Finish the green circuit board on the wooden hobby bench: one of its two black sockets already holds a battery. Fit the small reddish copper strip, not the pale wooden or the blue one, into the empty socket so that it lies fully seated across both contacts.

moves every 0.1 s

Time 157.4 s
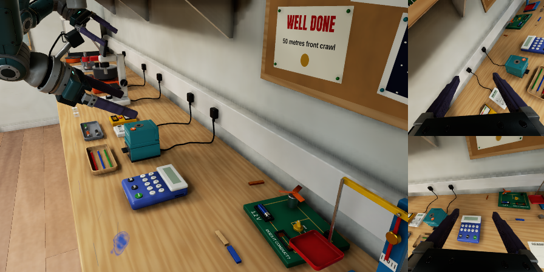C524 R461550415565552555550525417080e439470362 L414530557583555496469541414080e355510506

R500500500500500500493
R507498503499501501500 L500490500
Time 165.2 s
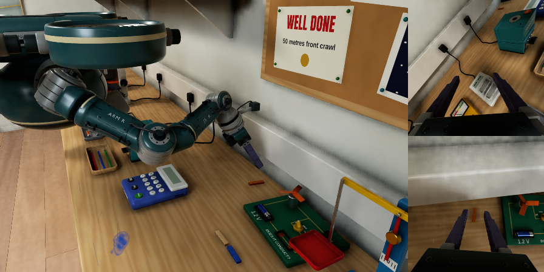C524 R545611456551585513525500403038e477573409 L414596557583555496469541414080e348595517

R500514500e501517501 L500513500e499518504
R500510500e501512500 L500510500e499513503
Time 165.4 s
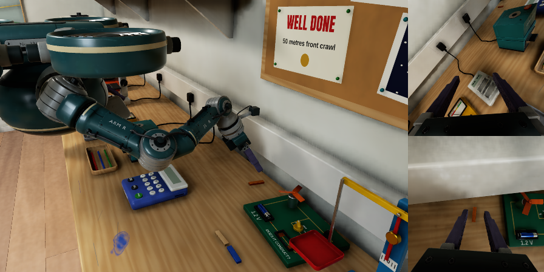C524 R545615456551585513524500403038e477577409 L414600557583555496469540414080e348599518

R500506500e501507500 L500507500e500508501
hold
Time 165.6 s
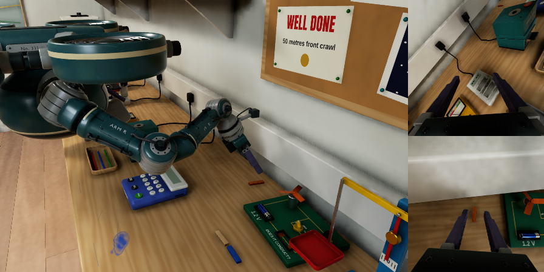C524 R545616456551585513525500403038e477578408 L414601557583555496469541414080e348601518

hold
hold
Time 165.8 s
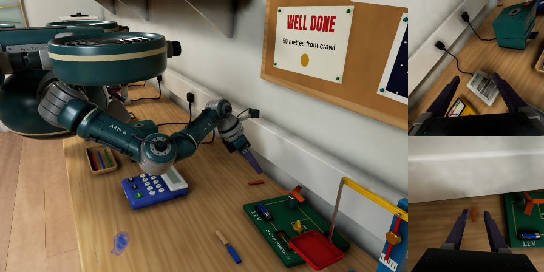C524 R545616456551585513524500403038e477578408 L414601557583555496469541414080e348601518

R501510501501500494500
R502518502502500489500
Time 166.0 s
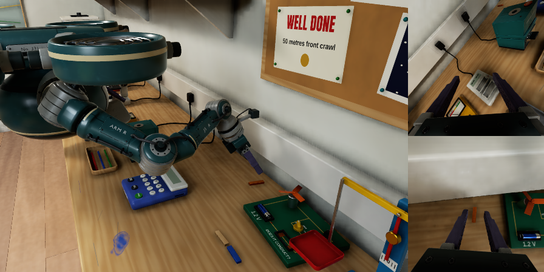C524 R545617456554583514524500403038e476579408 L414601557583555496469541414080e348601518

R502522502503500486500
R503519503504500487500
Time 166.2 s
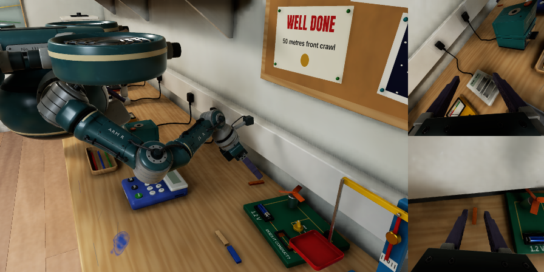C524 R545622457561578515524500403038e473583405 L414602557583555496469540414080e348601518

R503517502503500492500
R502514501501500497500
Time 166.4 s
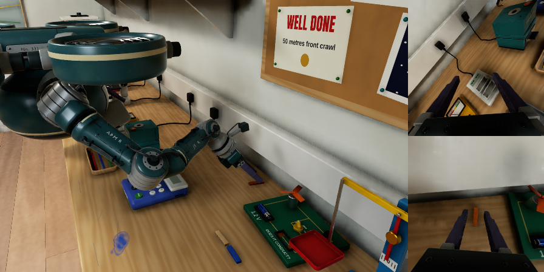C524 R546625457566573517524500403038e471586404 L414602557583555496469540414080e348601518

R502511501
R501508501
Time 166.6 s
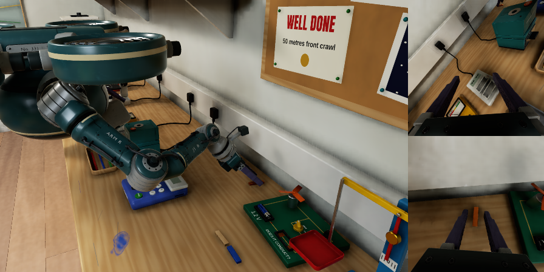C524 R546628457567572517524500403038e471586404 L414602557583555496469541414080e348601518

hold
hold
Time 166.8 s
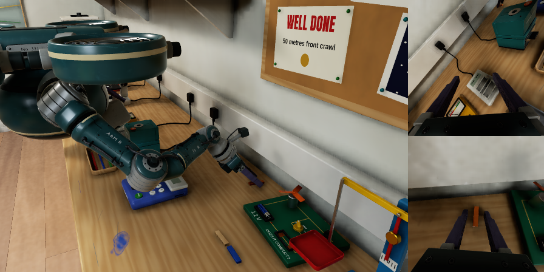C524 R546629457567572517524500403038e471587405 L414602557583555496469541414080e348601518

hold
R501500500500500500462
hold
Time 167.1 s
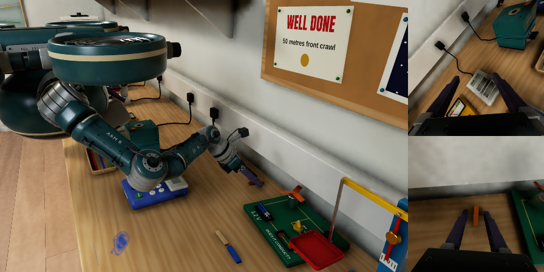C524 R547629457567572517524500403038e471587405 L414602557583555496469541414080e348601518

R500500500
hold
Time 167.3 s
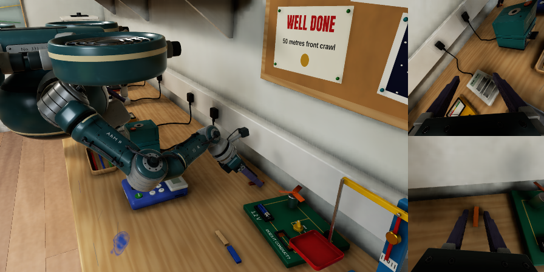C524 R546629457567572517524500403031e471587405 L414602557583555496469541414080e348601518

hold
hold
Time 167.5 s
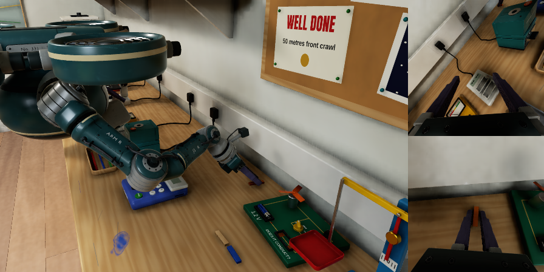C524 R546629457567572517524500403013e471587405 L414602557583555496469541414080e348601518

hold
hold
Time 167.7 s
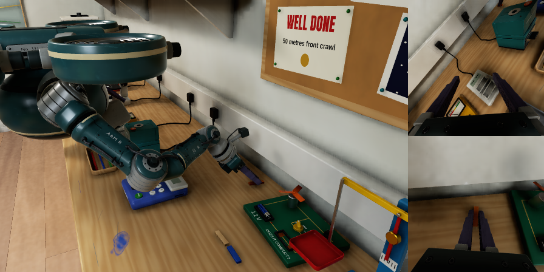C524 R546629457567572517524500403011e471587405 L414602557583555496469541414080e348601518

R500498500
R500493500
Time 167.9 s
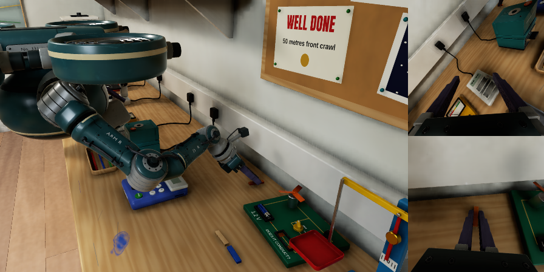C524 R546628457567573517524500403011e471587405 L414602557583555496469541414080e348601518

R501487498
R501481496
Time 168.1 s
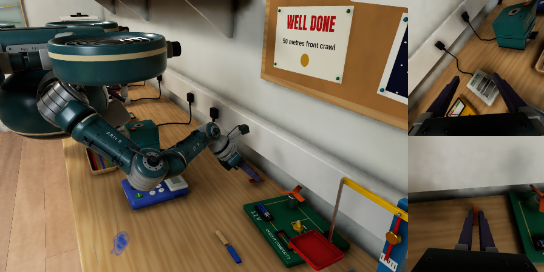C524 R546626457567572517524500403011e471586404 L414602557583555496469541414080e348601518

R501479495
R501479493
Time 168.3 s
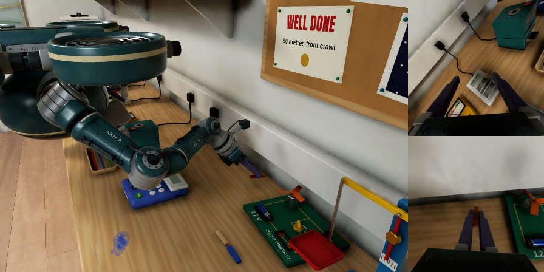C524 R547622456567572517524500403011e472584403 L414602557583555496469541414080e348601518

R501484495
R500491497
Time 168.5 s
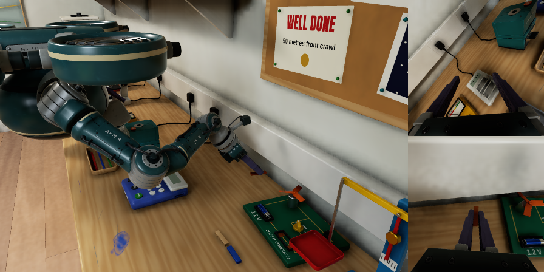C524 R547618455567572517524500403011e473583402 L414602557583555496469540414080e348601518

hold
R500500500
hold
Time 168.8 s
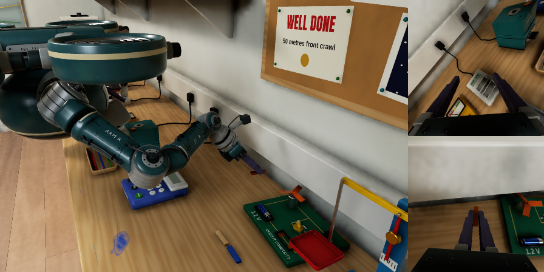C524 R547617455567573517524500403011e473582401 L414602557583555496469541414080e348601518

R501499499500501500500
R501492494500504499500
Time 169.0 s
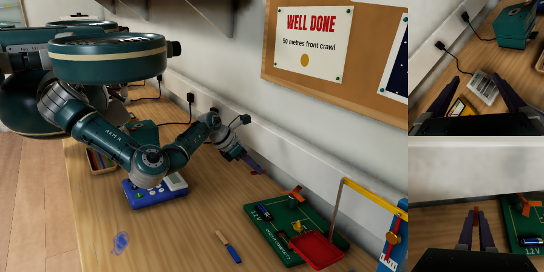C524 R547617454567572516523500403011e473582401 L414602557583555496469541414080e348601518

R502484488501509499500
R503480482501514499500
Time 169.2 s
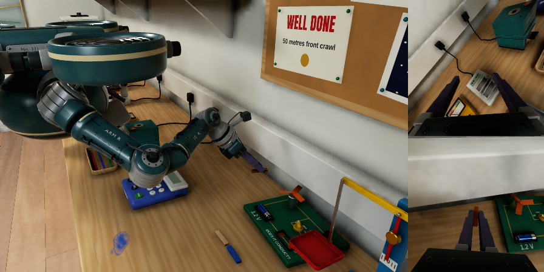C524 R547613451569572512516501401011e473582401 L414602557583555496469541414080e348601518

R503482478501517499500
R503486476502518499500
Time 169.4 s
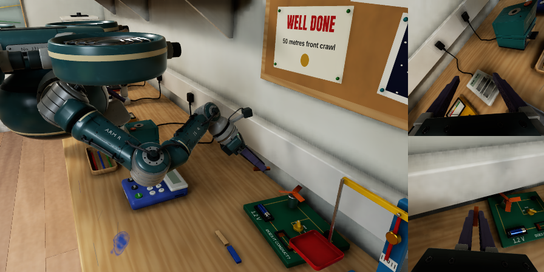C524 R548610447570571504504502400011e474581401 L414602557583555496469541414080e348601518

R503490474502519499500
R504493472501519499500
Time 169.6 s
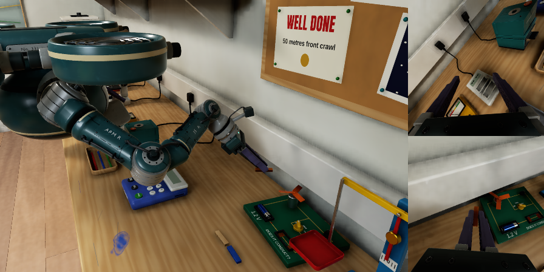C524 R548608441571571496491503400011e474580401 L414602557583555496469540414080e348601518

R504496471501519499500
R503499471502519499500
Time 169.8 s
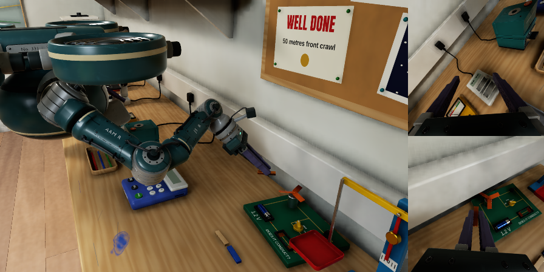C524 R549607435570570487478504403011e474580401 L414602557583555496469541414080e348601518

R503501471502519499500
R502503471501519499500
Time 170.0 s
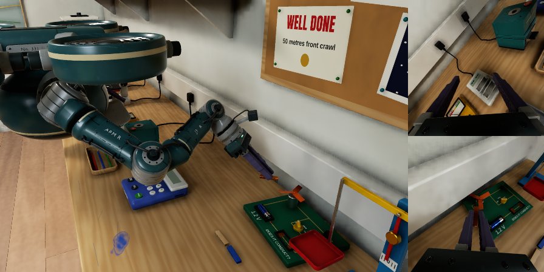C524 R550608430568570479465506406011e474580401 L414602557583555496469540414080e348601518

R502503472501519499500
R502504472501519499500
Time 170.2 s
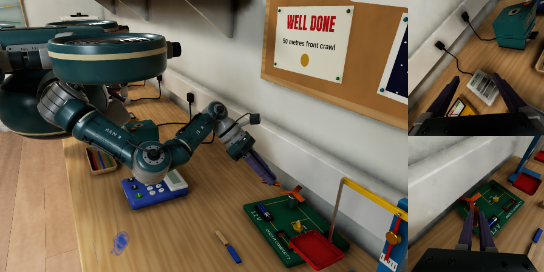C524 R550608424565570471453507412011e474580402 L414602557583555496469541414080e348601518

R502504472501519499500
R502503472502518499500
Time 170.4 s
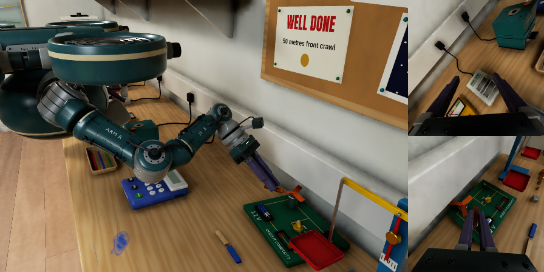C524 R551609418561570463442508419011e475580403 L414602557583555496469541414080e348601518

R501503472502518499500
R502504472501519499500
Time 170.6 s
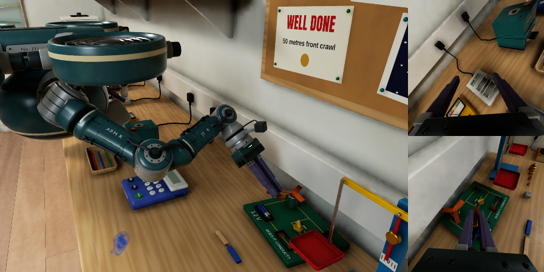C524 R551610414558570458434510425011e475580403 L414602557583555496469541414080e348601518

R501504473501519499500
R501505473502519499500
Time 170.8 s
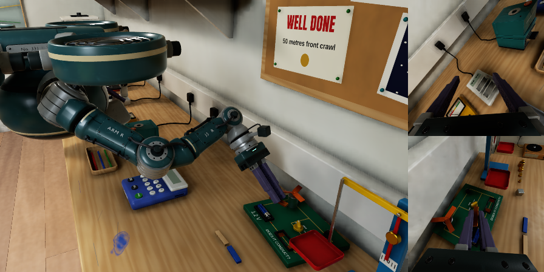C524 R551611407550570450423511437011e476579405 L414602557583555496469541414080e348601518

R501505473502518499500
R501507473501518499500
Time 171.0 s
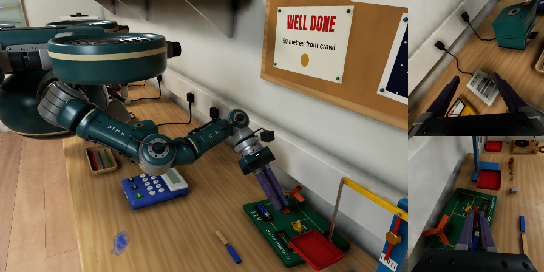C524 R551612401544571445415512448011e477578407 L414602557583555496469541414080e348601518

R501508474501518499500
R501510476501516499500
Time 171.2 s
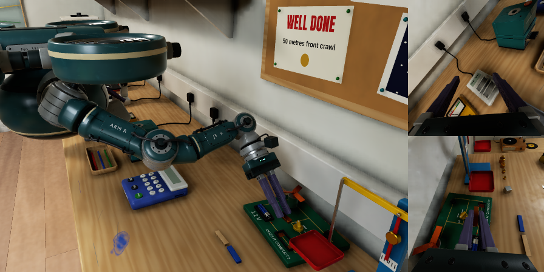C524 R552614396537571440409513459011e478576409 L414602557583555496469541414080e348601518

R501512478501512499500
R501513482500507499500
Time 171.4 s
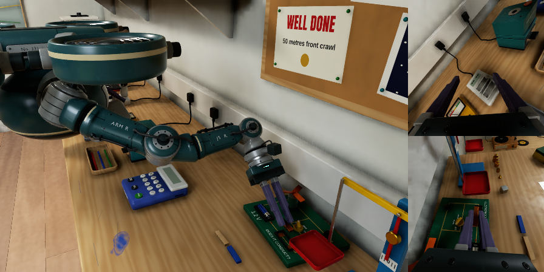C524 R552617391533571438407514467011e479574412 L414602557583555496469541414080e348601518

R501512487
R501507494500500500500
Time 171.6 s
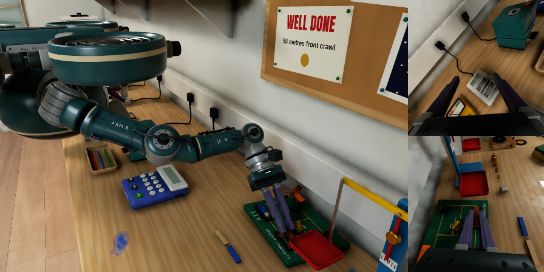C524 R552619389532571437406514468011e479574412 L414602557583555496469541414080e348601518

hold
hold
hold
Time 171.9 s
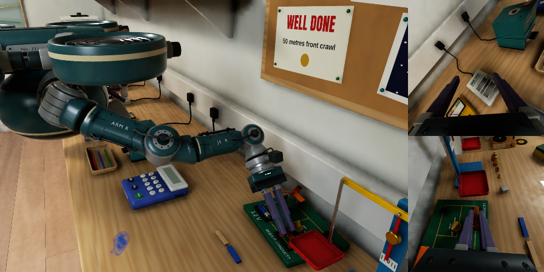C524 R552619389532571438406514467011e479574412 L414602557583555496469541414080e348601518

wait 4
R499503501
R499506501
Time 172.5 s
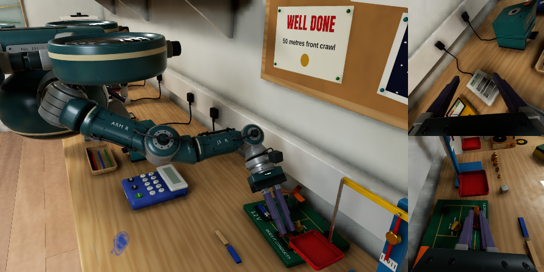C524 R552619389532571438406514468011e479574412 L414602557583555496469541414080e348601518

R499508501
R500508500
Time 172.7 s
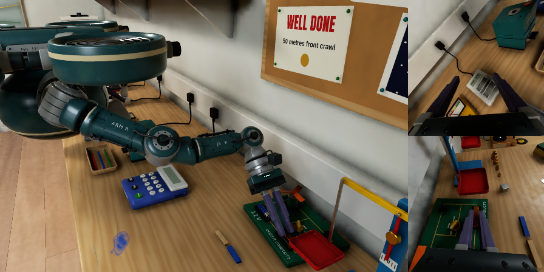C524 R552621389532571438406514467011e479575412 L414602557583555496469541414080e348601518

R500506500
R501504500
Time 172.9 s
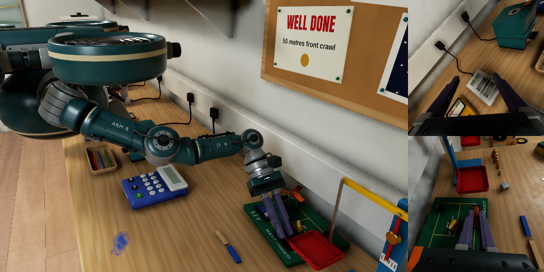C524 R552622389532571437406514468011e479575413 L414602557583555496469541414080e348601518

hold
R500501500
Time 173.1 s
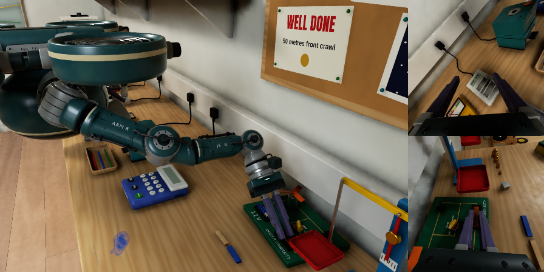C524 R552623389532571438406514468011e479575413 L414602557583555496469541414080e348601518

hold
hold
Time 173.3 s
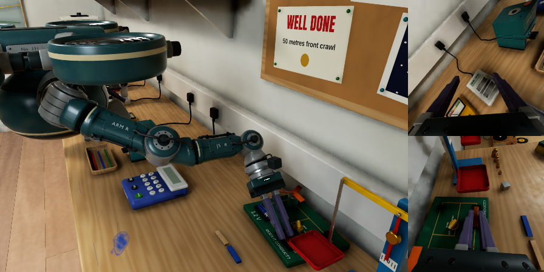C524 R552623389532571438406514467011e479575413 L414602557583555496469541414080e348601518

hold
R500500500500501500510
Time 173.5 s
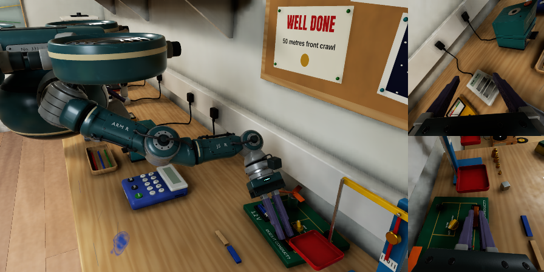C524 R552623389532571438406514468011e479575413 L414602557583555496469541414080e348601518

R500500500500501500505
R500500501500500500500
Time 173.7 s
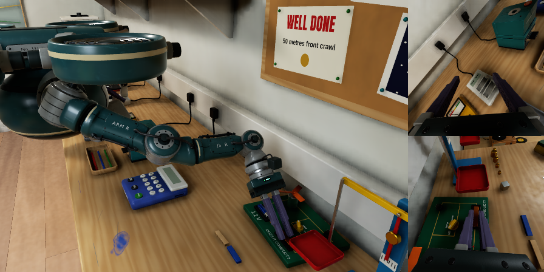C524 R552623389532571437406514468011e479575413 L414602557583555496469541414080e348601518

hold
hold
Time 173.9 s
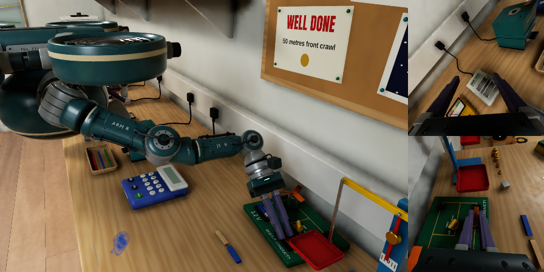C524 R552623389532571437406514468011e479575413 L414602557583555496469541414080e348601518

hold
hold
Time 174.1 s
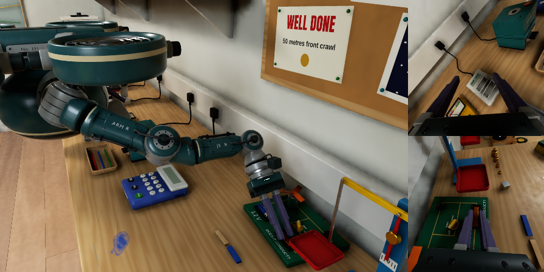C524 R552623389532571437406514468016e479575413 L414602557583555496469541414080e348601518

hold
R500499500
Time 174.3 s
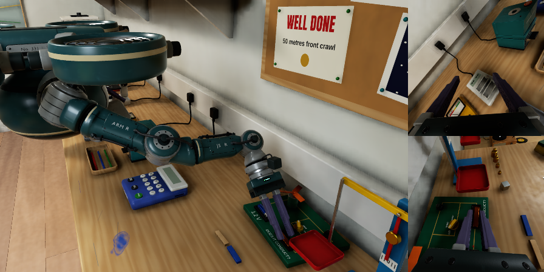C524 R552623389532571437406514468016e479575413 L414602557583555496469541414080e348601518

R500493500
R500485501500500500514
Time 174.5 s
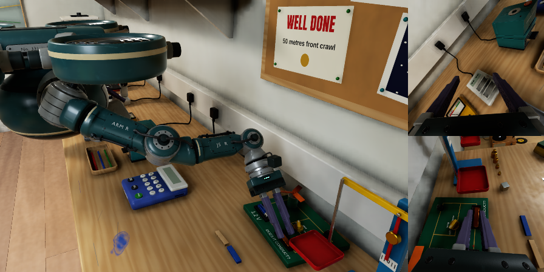C524 R552621389532571437406514468016e479575413 L414602557583555496469541414080e348601518

R499476505
R497469510500500500528
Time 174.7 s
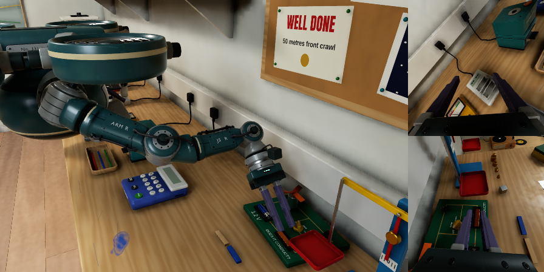C524 R552618390532571438406514468018e479574412 L414602557583555496469540414080e348601518

R494468516
R492469520500500500531
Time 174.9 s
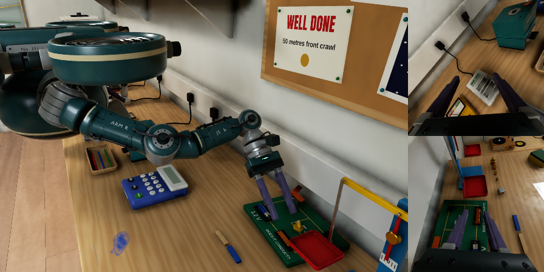C524 R550609394532571438406514467041e479573411 L414602557583555496469541414080e348601518

R493473520
R494478517
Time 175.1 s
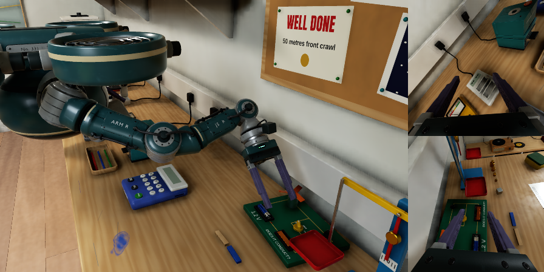C524 R549604398533571438407514467058e480572412 L414602557583555496469541414080e348601518

R496487510
hold
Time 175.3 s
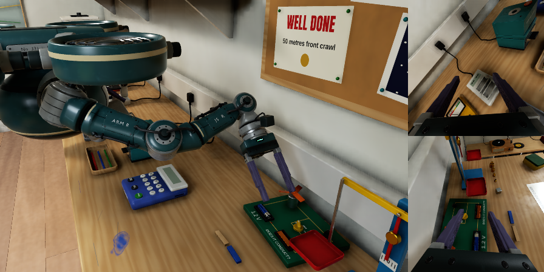C524 R548602400533571438407514468058e480571413 L414602557583555496469541414080e348601518

hold
hold
